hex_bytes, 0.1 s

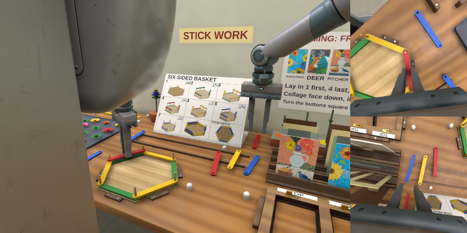R 293 318 781, 0 100 0, -90 0 44, 36. L -185 405 774, 0 100 0, -54 0 84, 17. Base. Camera 440, 0 32 95, 100 1 0

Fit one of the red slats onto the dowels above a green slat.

800800800800800800B85800800800800800800FFF800800800
